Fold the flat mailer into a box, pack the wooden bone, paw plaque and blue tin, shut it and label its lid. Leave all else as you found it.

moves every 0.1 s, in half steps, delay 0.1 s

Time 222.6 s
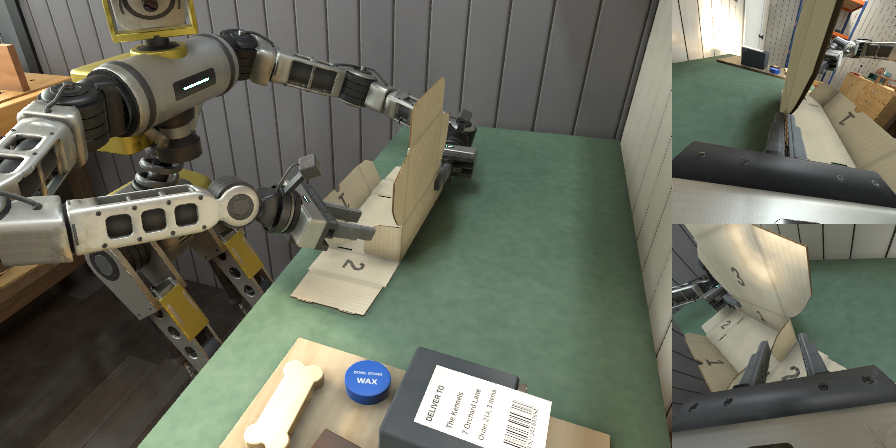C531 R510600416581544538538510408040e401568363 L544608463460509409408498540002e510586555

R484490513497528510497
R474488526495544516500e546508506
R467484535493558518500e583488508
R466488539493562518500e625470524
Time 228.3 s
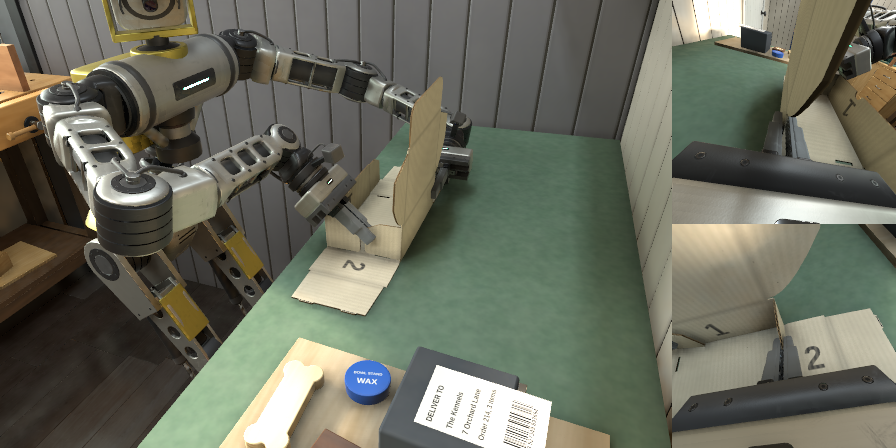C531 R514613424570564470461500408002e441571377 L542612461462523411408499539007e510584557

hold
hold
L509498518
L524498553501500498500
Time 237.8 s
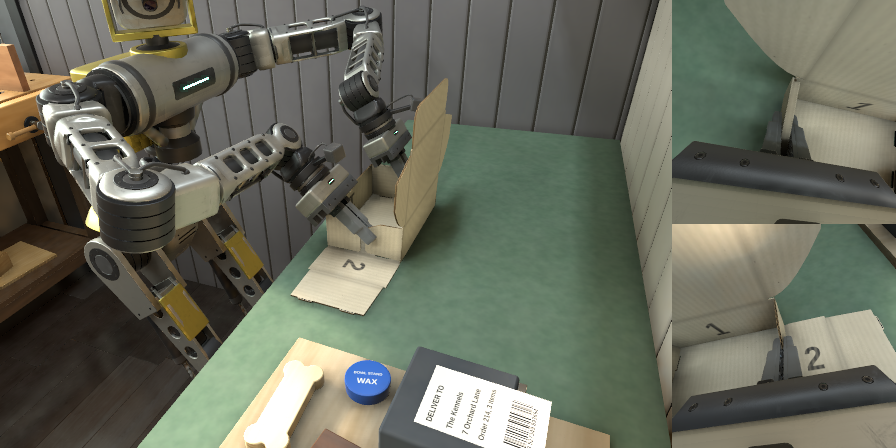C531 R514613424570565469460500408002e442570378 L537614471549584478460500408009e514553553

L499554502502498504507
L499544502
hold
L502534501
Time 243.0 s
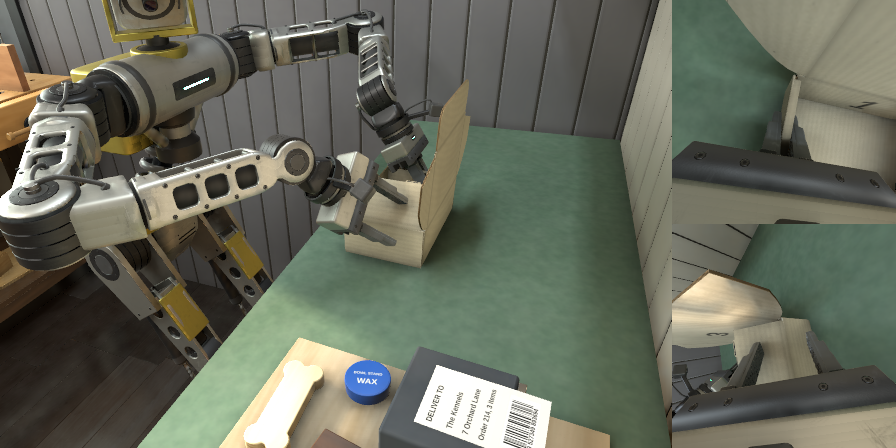C531 R524601418571565528469564430060e422567367 L545616468549585479460500408009e515554550

R511524527506498499494
R506524518487500507500
R502526510465500515493e545480518
R502530507459498519500e551476523
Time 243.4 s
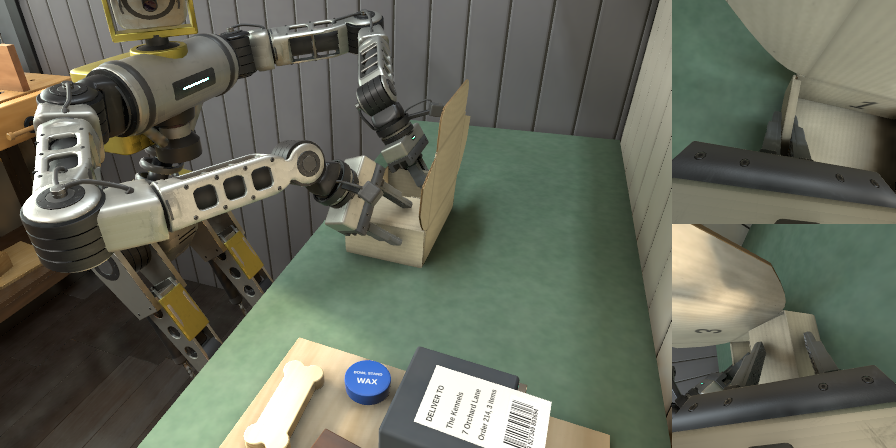C531 R526605423570567526468561428054e427569369 L545616468549585480460501408009e515554550

R501532506461500520489e553478527
R498534499454500522500e561474536
R497534500447498527497
R497532495450500527500
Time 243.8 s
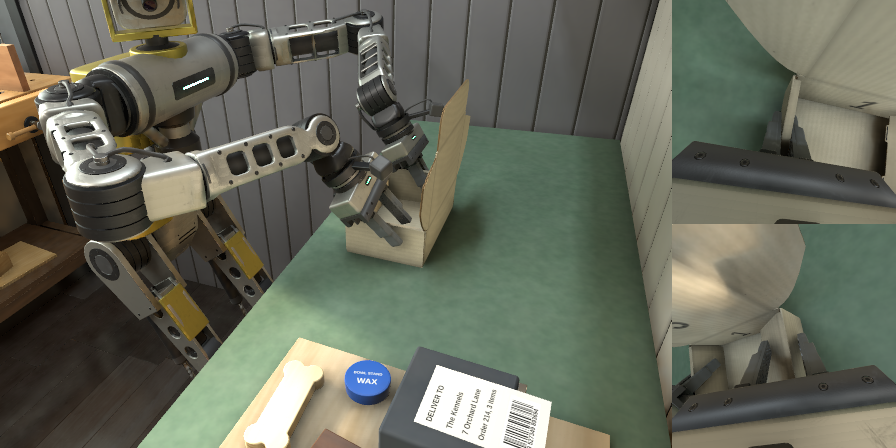C531 R526610423560580500461529412038e439563375 L545616469549585480461501408009e515554550

R496528492461500520490
R496518486474500513493
R493510487485498509492
R491504482492500507500
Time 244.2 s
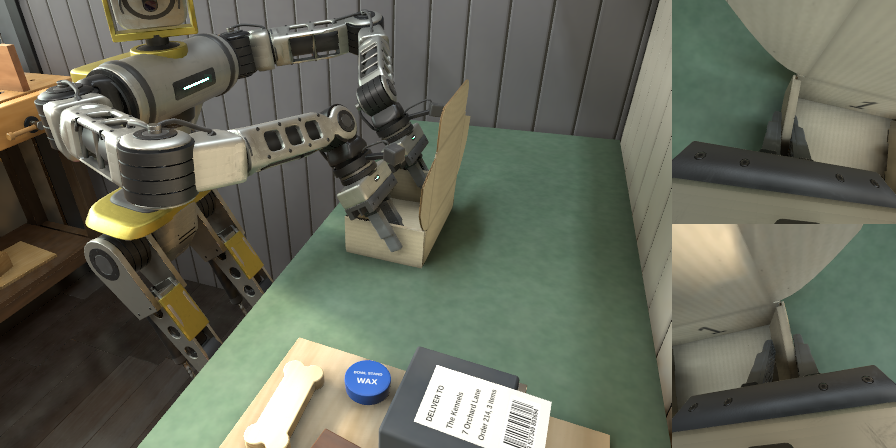C531 R525614422548584475460496409029e449559384 L545616468549585479460500408009e515554550

R492502481497502503490
R495504483500502503490
R497504487500502503500
R498506493502502501493
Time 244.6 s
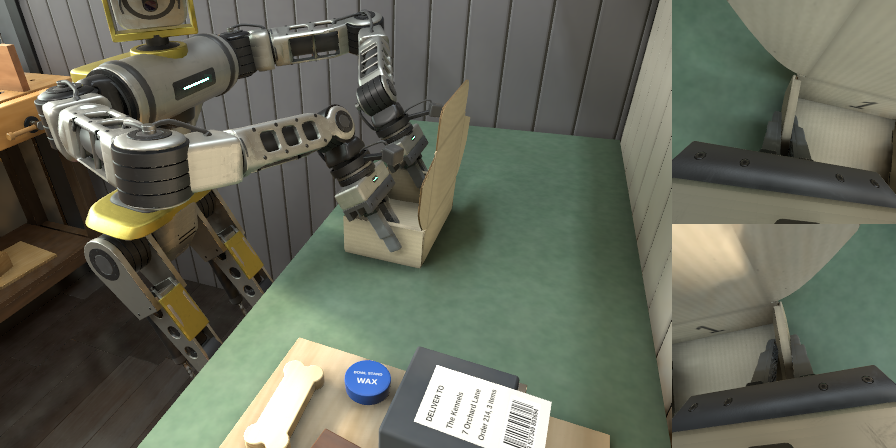C531 R524614420549584476461497408017e447559382 L544616467548585478460499408009e515554550

R500506497503502500500
R500508500502502501500
R502510501500502503494
R502510501499500502494
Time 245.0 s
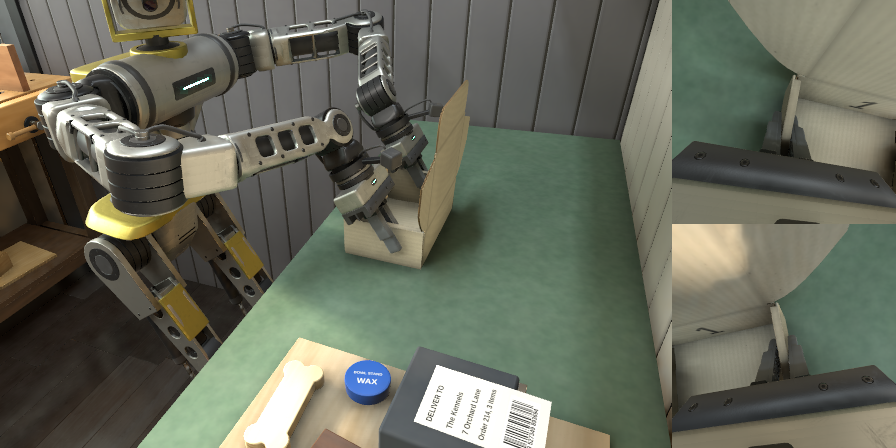C531 R524614420549584479460500408013e446560381 L545616468549585479460500408009e515554550

R500510503499500502495
hold
hold
hold
R500522503502500501507
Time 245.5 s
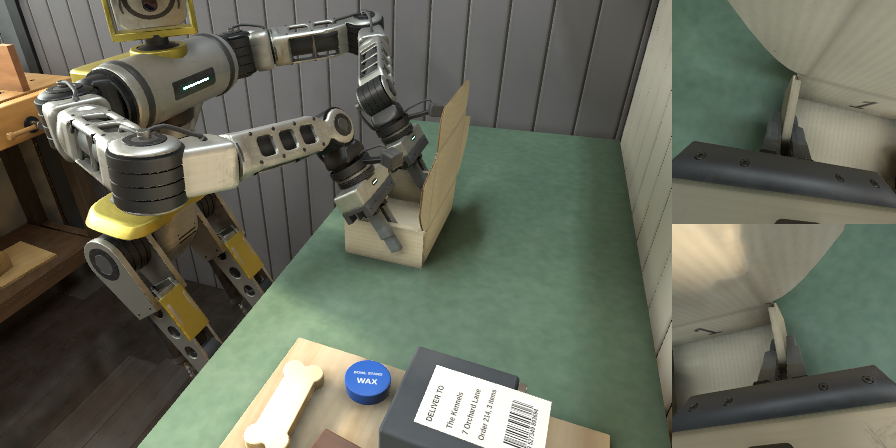C531 R524614420549584478460500408009e447560381 L545616468549585479460500408009e515554550

R500534503
R500546503
R500552503502500501507
R499546502
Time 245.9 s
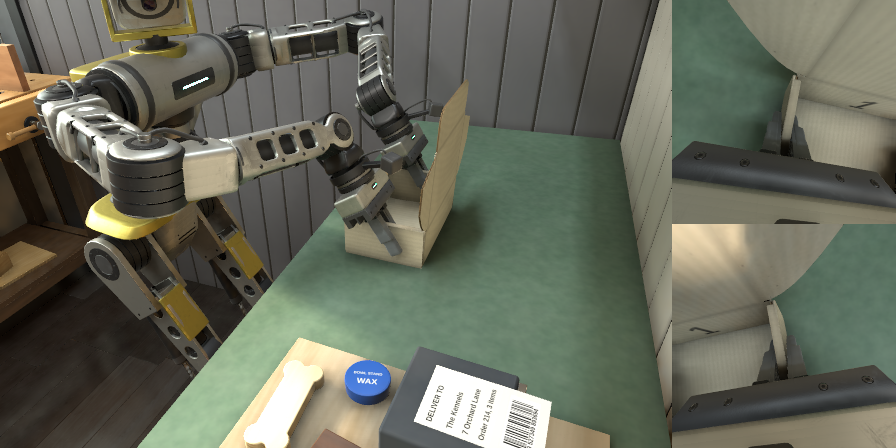C531 R524617420549584478460500408010e447561381 L545616468549585479460500408009e515554550

hold
hold
R502534501498500499510
hold
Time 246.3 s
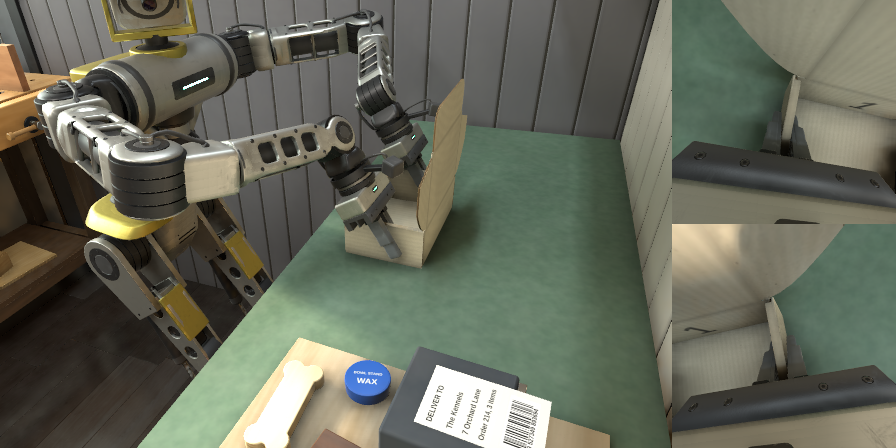C531 R524618420548585479460500408020e447562381 L545616468549585479461500408009e515554550

R501530498495502496509
R499530492482502501500
R498532486468502505500
R500530487473502501500
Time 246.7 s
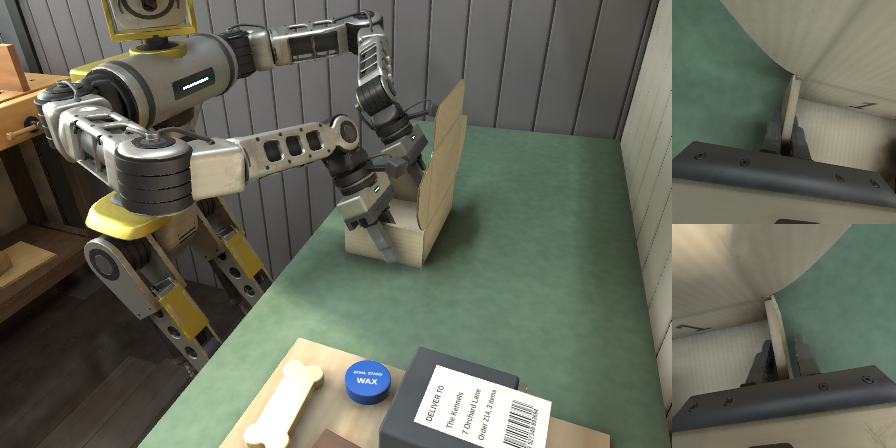C531 R523618419543587475461492408029e448561383 L545616468549585479461500408009e515554550

R502526494489502494500
R506506502508502486500e490502490
R508484509521504481500
R508480506514504483500
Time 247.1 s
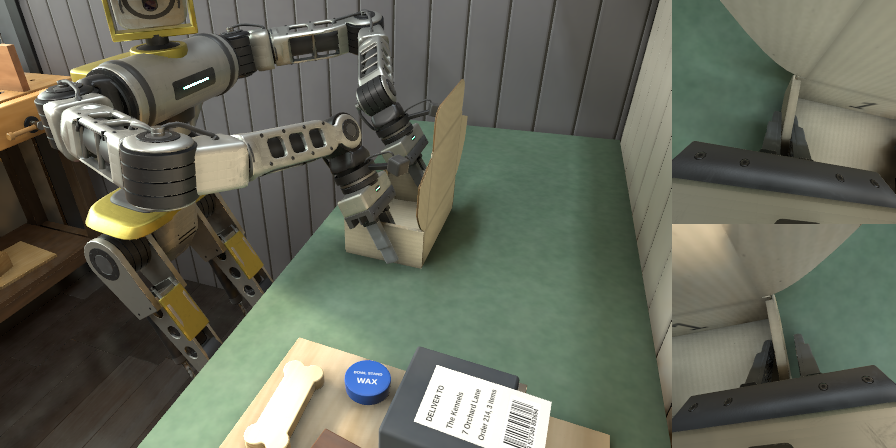C531 R523618420543587476461494408029e449560384 L545616468549585479460500408009e515554550

R504488501503502490500
R501496498499500494500
hold
L502502501500500500520
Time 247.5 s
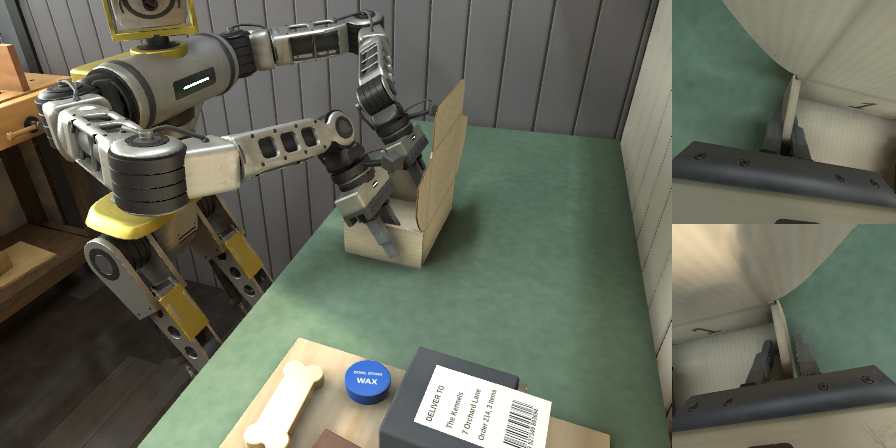C531 R524615420548585479460500408029e447560381 L545616468548585479460500408009e515554550

hold
hold
hold
R500494500 L497494500
R496456502 L494460501
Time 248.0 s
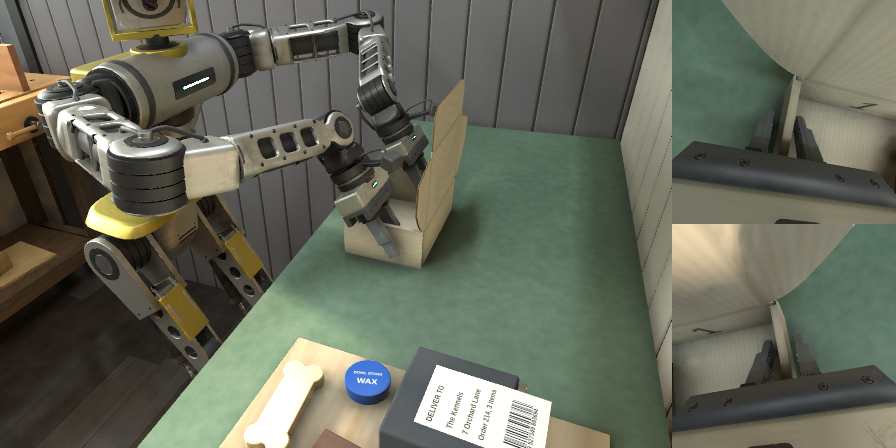C531 R524615420549585479460500408029e447560381 L545616468548585479460500408029e515554550

R486414502499496502500 L492424504500502500500
R465398490497482507500 L488408508502512501500
R446410472494464513510 L487412516503526500500e484460539
R425450450492448519500 L489432530504548501500e478476562
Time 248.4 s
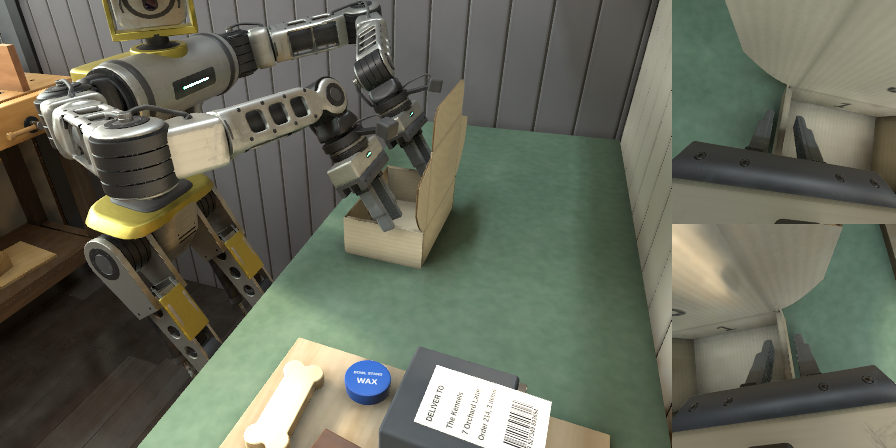C531 R520600419548586480465498406029e443553379 L543602469547585477456500410029e514548553

R407486430491436524509 L489456545506568502500e473498581
R408500416490430525500 L492470555506578502500
R417502405489428527508 L493476556507578503500
R437502393489428527500 L497472552507578503500
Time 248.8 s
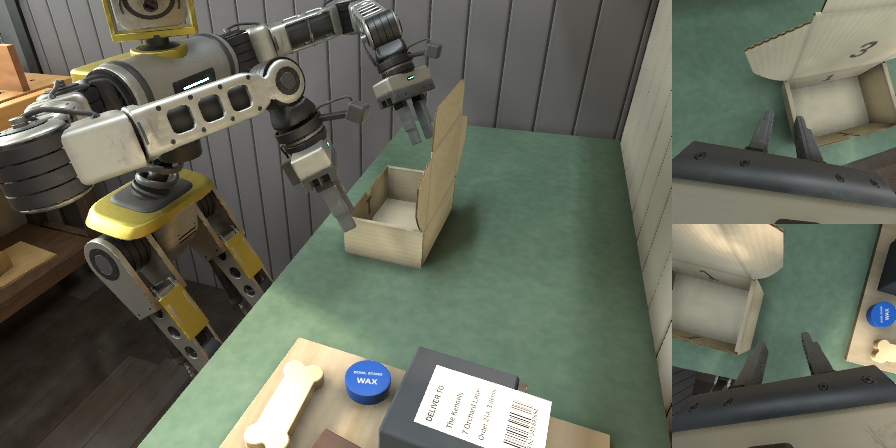C531 R502593405539592495511489401048e421551367 L540590478532587462420502439029e508546570

R456502382489430527505 L502464545506578502500
R469502375489430527500 L510456536506576502500
R476500373489428527500e506492502 L517448524506576502500
R479498373487428526500 L517446514506574502500
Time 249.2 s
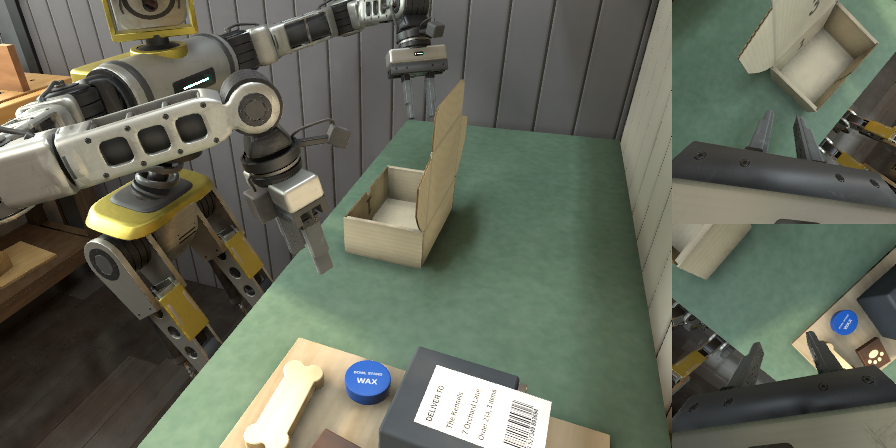C531 R491593379521598503563489423061e410553364 L541582488505589455400502493029e505548575

R479500373487430526500 L515450510506568502500
R480522384491450518500 L511470506504542501500
R485546401494474511500 L504492501501516498500
R492564440496488505500
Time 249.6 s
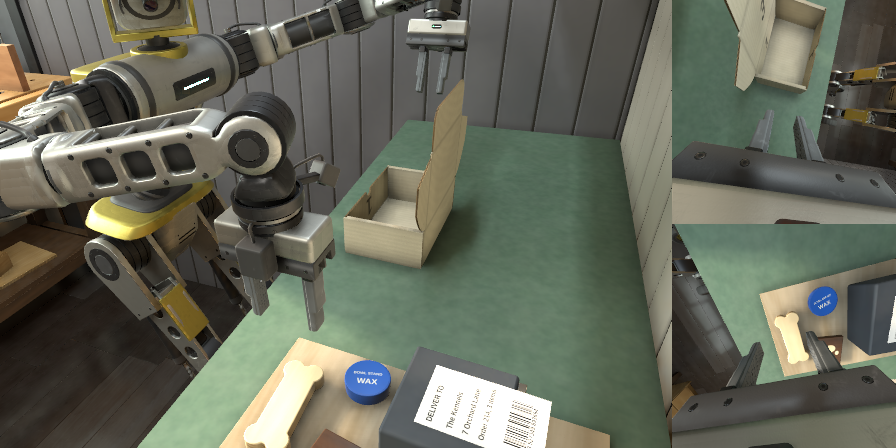C531 R486595352502600502592499461061e415552365 L544572491483591461408499539029e510545565

R498570478
R499548494
R501518498
hold
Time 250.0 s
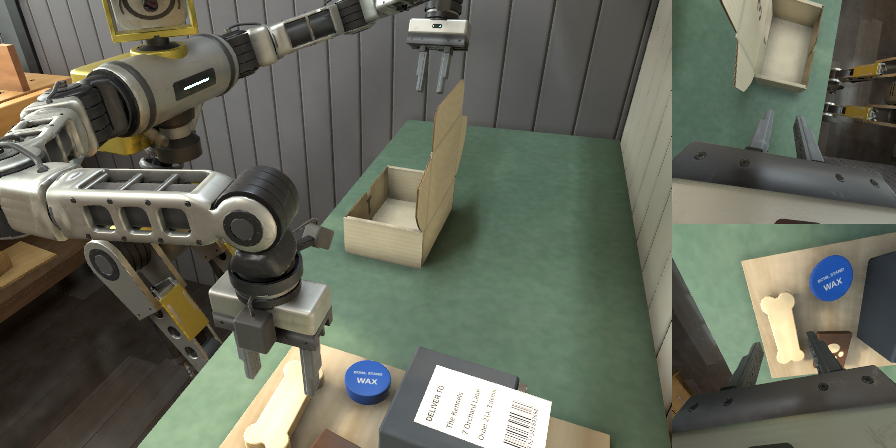C531 R485607344500600501594500467061e416556365 L544572491483591461409500540029e510545565

hold
R500524500
R500548500497502500500
R500550500
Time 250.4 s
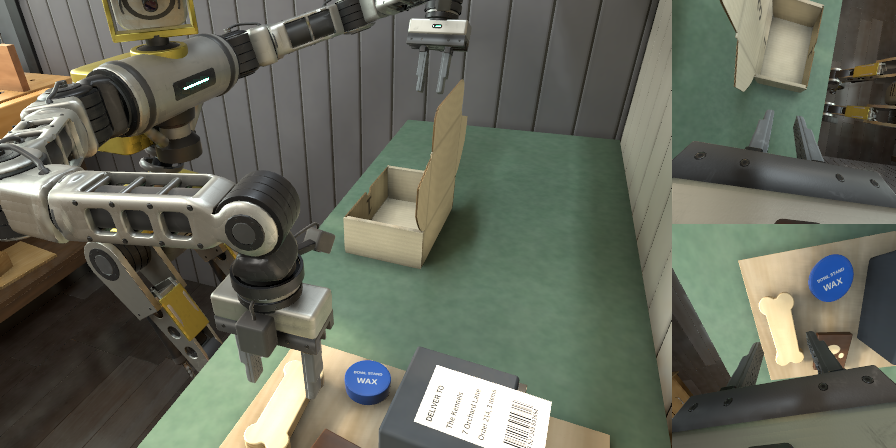C531 R485609344500600500594500466061e416557365 L544572491483591461408500540029e510545565

R500538500500500500460
R500522500500500500460
R500508500500500500460
R500500500500500500472
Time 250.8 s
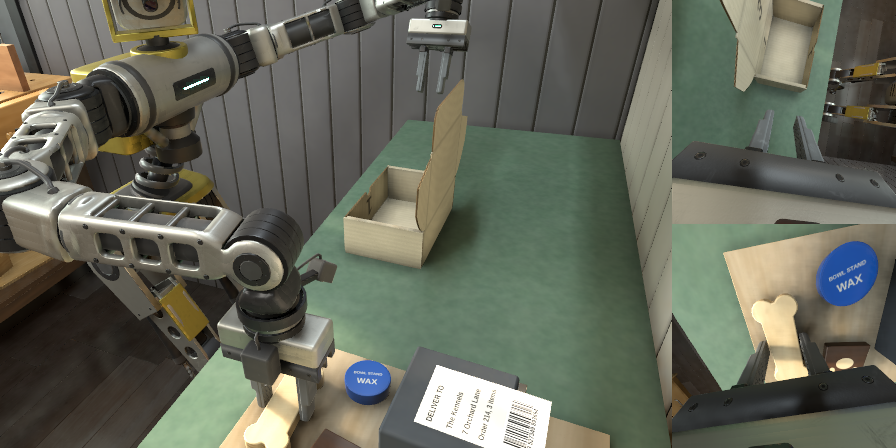C531 R485618344500600499594500465028e416560365 L544572491483591461408500540029e510545565

hold
hold
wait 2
R500462500
R502420501
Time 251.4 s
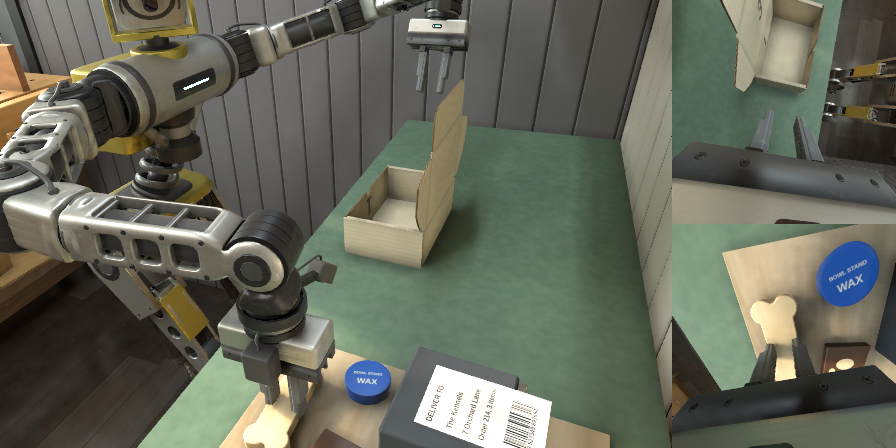C531 R485617344500600499594500466022e416560365 L544572491483591461408500540029e510545565

R504394511e505458504
R504394527e506456505
R509424562e502470504
R516460598500502500500e505482504
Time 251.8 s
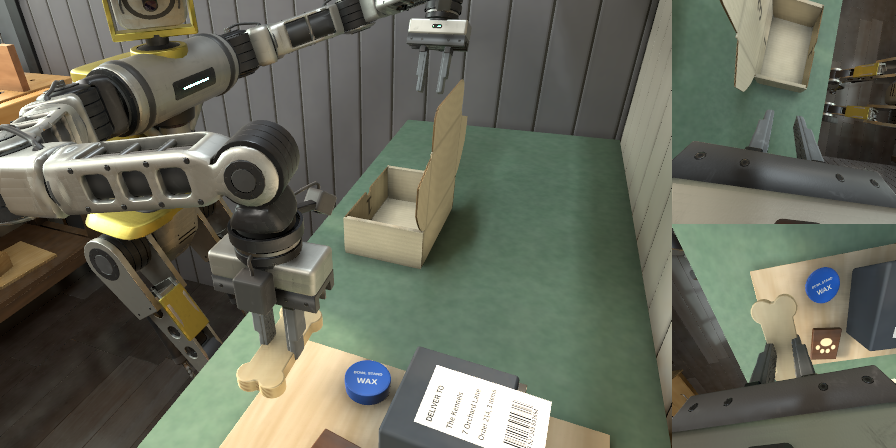C531 R486595349500600499594499465022e416552365 L544572491483591461408500540029e510545565

R520486616
R521498620502502501500
R520502622
R521504620503502500500
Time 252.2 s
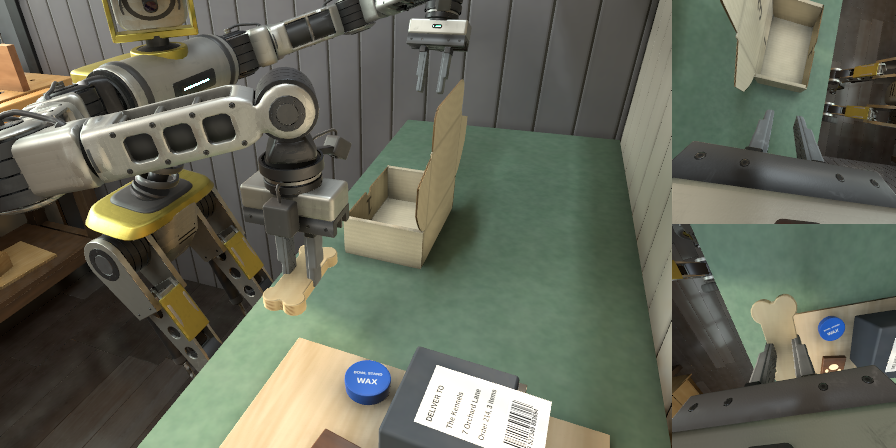C531 R490592374500600499593500464022e419550366 L544572491483591461408500540029e510545565

R524504620501504498500
R528506618e554486525
R538506615
R545506613502502501500
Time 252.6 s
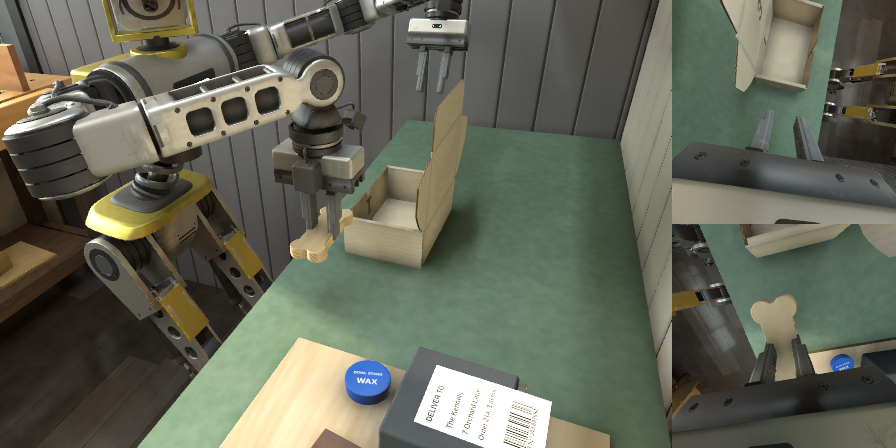C531 R496593401500600499593499462022e429548371 L544572491483591461408500540029e510545565

R553508609
R558508606501502498500
R558506606
R558506606498502499500
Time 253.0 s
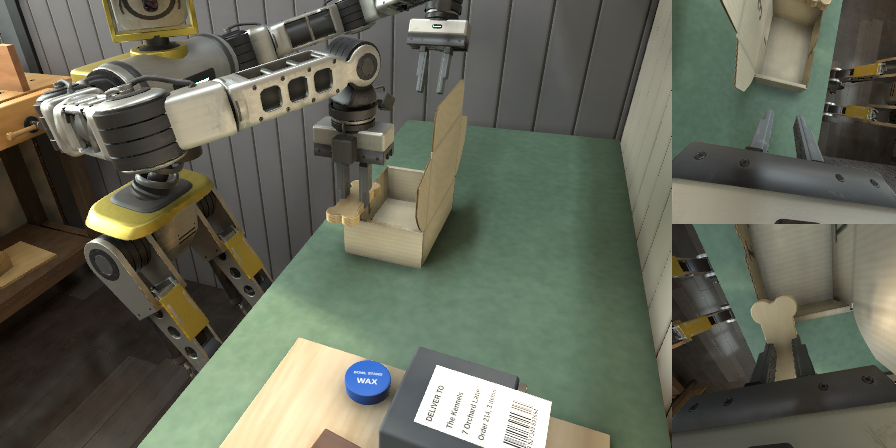C531 R508595425500600500592500461022e447547383 L544572491483591461408500540029e510545565

R560508605500502500500
R558510600501502498500
R549508586
R539504570
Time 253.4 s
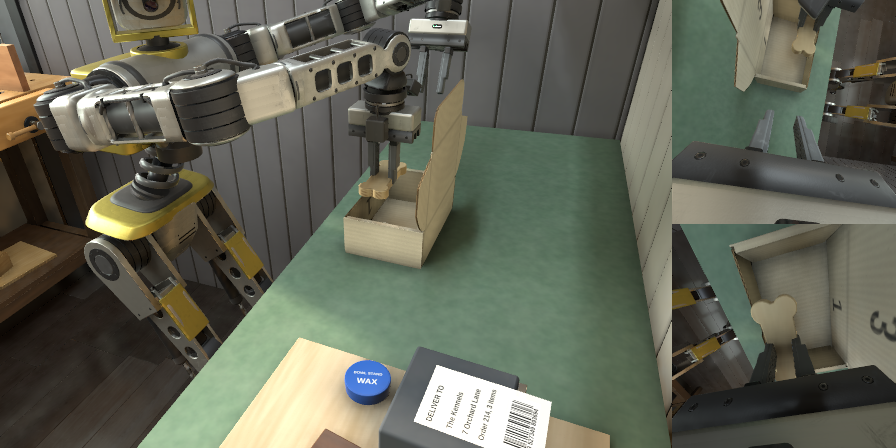C531 R521597448499600500591500460022e462547403 L544572491483591461408500540029e510545565

R523502539
hold
hold
hold
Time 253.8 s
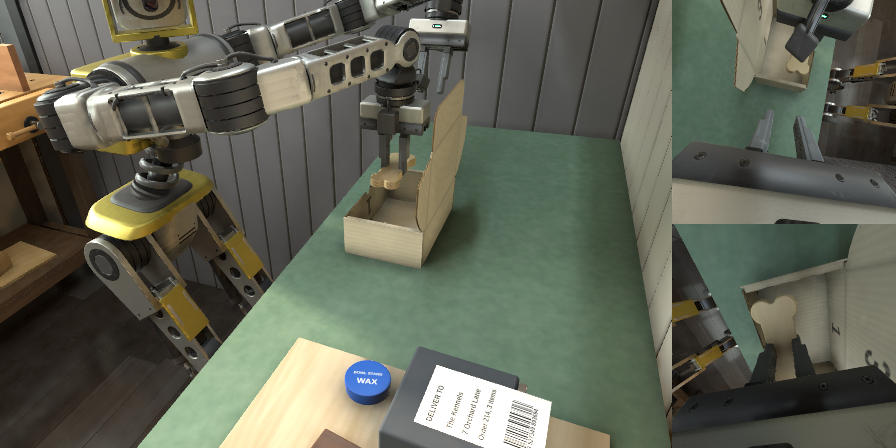C531 R524597456500600500592500460022e467548413 L544572491483591461408500540029e510545565

R500538500
R501576498
R500588497
R498580499
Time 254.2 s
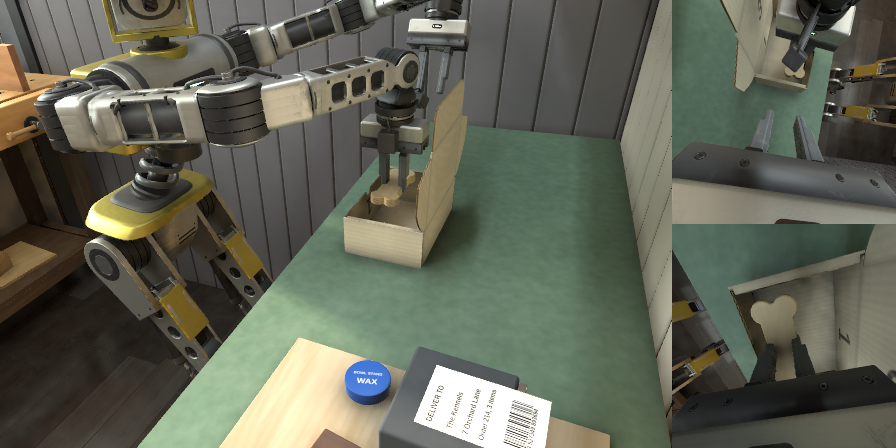C531 R525608455500600500591500460022e467552412 L544572491483591461408500540029e510545565

R500562500
R500542500500500500510
R500520500500500500509
R500506500
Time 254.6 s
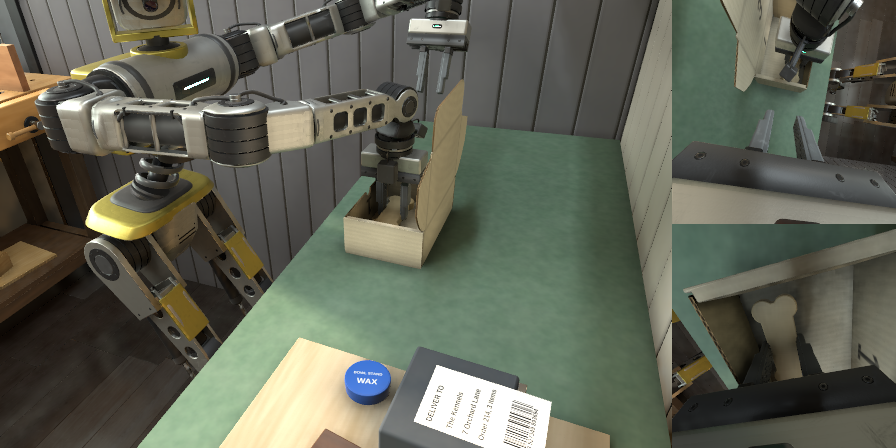C531 R524620455500600500591500460031e467559412 L544572491483591461408500540029e510545565

hold
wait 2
R500456500
R498410499
R492392488
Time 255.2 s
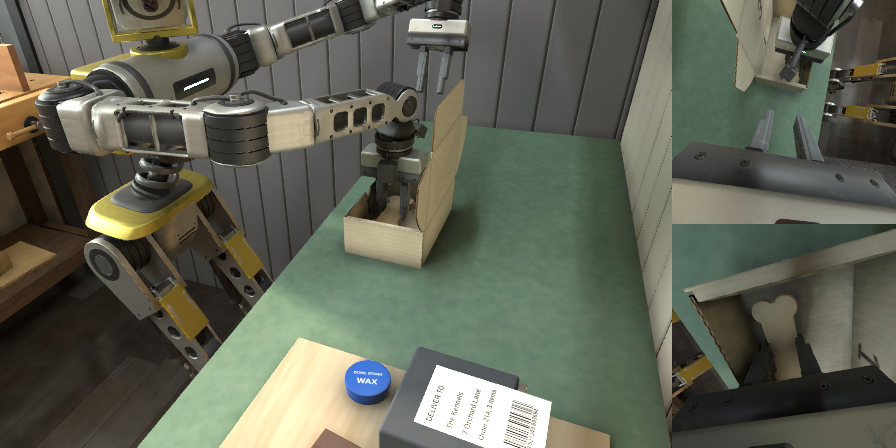C531 R525617455500600500591500460031e467558412 L544572491483591461408500540029e510545565

R483398471499498502505
R466432437496482499500
R449472407490466497511
R440492393488460498500e439484407
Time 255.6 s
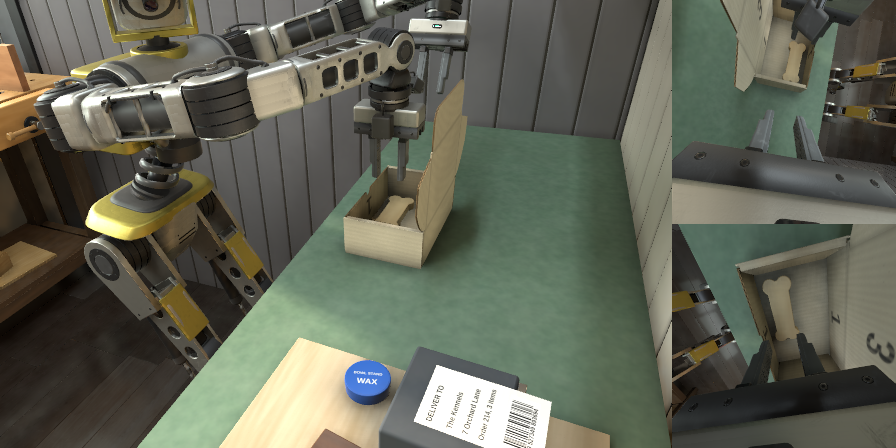C531 R520596448501600498594499465036e463547405 L544572491483591461408500540029e510545565

R438498391488458498513
R438498391488456498500
R439498387488456498511
R445496386487456497500
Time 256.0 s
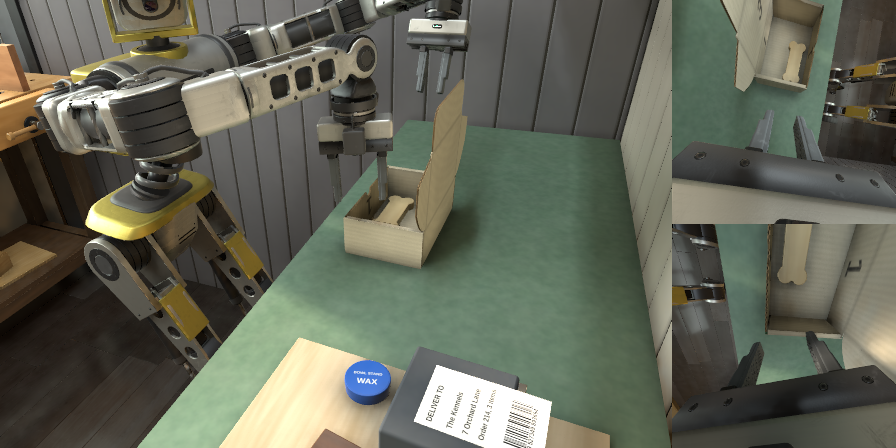C531 R507595424505599490600494497060e448545384 L544572491483591461408500540029e510545565

R451496389487458497512
R464496386488458498500
R479498380488458498512
R493498378488458498500e433508472
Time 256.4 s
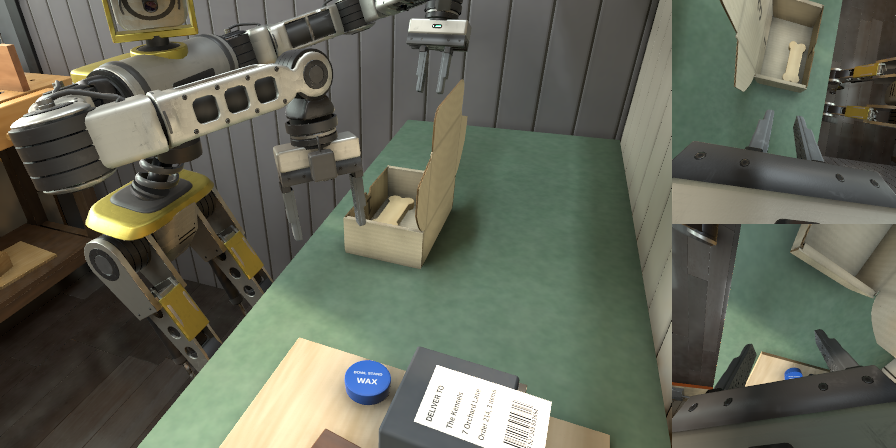C531 R497594398512598484595493530083e428547370 L544572491483591461408500540029e510545565

R500496379487458497500e444506480
R504494377487456497500e453508485
R504498374487456497500
R504498374488456496500
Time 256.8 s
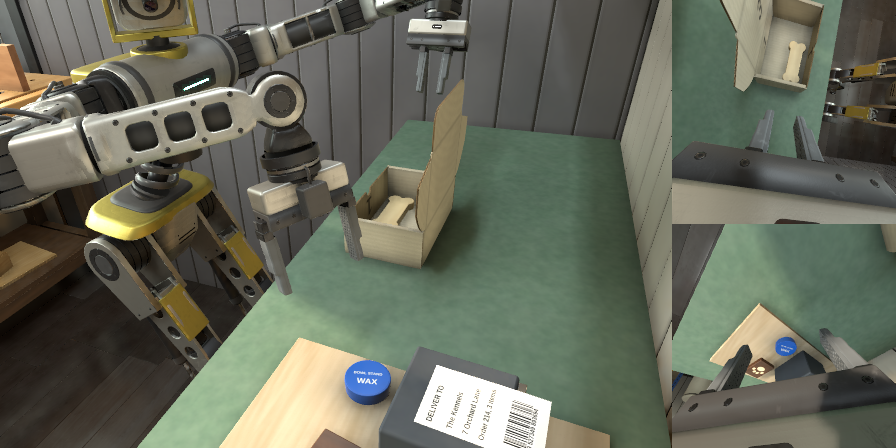C531 R496593371520596481580495560095e415550365 L544572491483591461408500540029e510545565

R504496377488458496503
R505496379490466497500
R506502381491474498500
R507524395
